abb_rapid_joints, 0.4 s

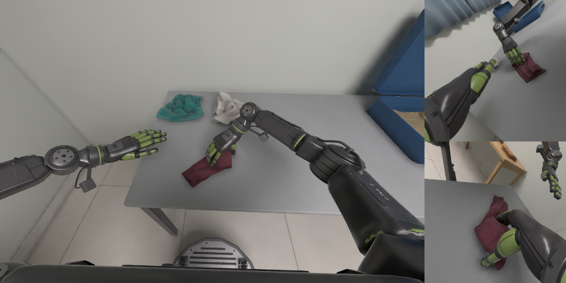R joints 62 20 -70 65 103 -82 -85, 472 -35 779, -3 6 -100, -53 84 7, 96, tips 15 -11 123, 21 105 124, 4 105 125, -12 104 122, -28 102 103. L joints 35 85 -60 119 129 -17 -61, 410 248 859, 26 -32 -91, -58 70 -42, 29, tips 55 -104 74, 27 -143 97, 4 -153 102, -18 -145 97, -40 -123 85. Torso joints 367. Base. Head 1 50. Camera 99 4 1332, 64 2 -77, 3 -100 0
T_ROB_R: MoveAbsJ [62.2,19.6,-69.7,65.0,102.9,-81.9,-85.0], vmax, fine, tool0;
T_ROB_R: g_MoveTo 96.0;
T_ROB_R: Set_thumb [14.6,-11.1,123.3];
T_ROB_R: Set_index [21.0,105.1,124.4];
T_ROB_R: Set_middle [3.5,105.2,125.4];
T_ROB_R: Set_ring [-12.2,103.9,121.6];
T_ROB_R: Set_little [-28.0,102.3,103.4];
T_ROB_L: MoveAbsJ [34.8,85.5,-59.6,119.0,128.8,-16.5,-60.9], vmax, fine, tool0;
T_ROB_L: g_MoveTo 29.5;
T_ROB_L: Set_thumb [55.3,-103.8,74.2];
T_ROB_L: Set_index [26.6,-143.4,96.7];
T_ROB_L: Set_middle [4.3,-153.2,102.2];
T_ROB_L: Set_ring [-17.7,-144.6,97.3];
T_ROB_L: Set_little [-39.6,-122.7,85.0];
Set_torso [367.4];
Set_base [0.0,0.0,0.0];
Set_head [1.5,49.9];

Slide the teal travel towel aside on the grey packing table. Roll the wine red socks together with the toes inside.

T_ROB_R: MoveAbsJ [62.3,19.2,-69.7,64.9,103.0,-82.1,-84.5], vmax, fine, tool0;
T_ROB_R: g_MoveTo 90.7;
T_ROB_R: Set_thumb [14.6,-5.5,124.4];
T_ROB_R: Set_index [21.0,99.5,126.0];
T_ROB_R: Set_middle [3.5,100.5,125.4];
T_ROB_R: Set_ring [-12.2,98.8,121.5];
T_ROB_R: Set_little [-28.0,99.5,104.5];
T_ROB_L: g_MoveTo 29.1;
T_ROB_L: Set_thumb [55.7,-104.1,73.8];
T_ROB_L: Set_index [26.5,-143.0,96.9];
T_ROB_L: Set_middle [4.4,-152.6,102.8];
T_ROB_L: Set_ring [-17.8,-144.6,97.3];
Set_base [-0.1,0.0,0.0];
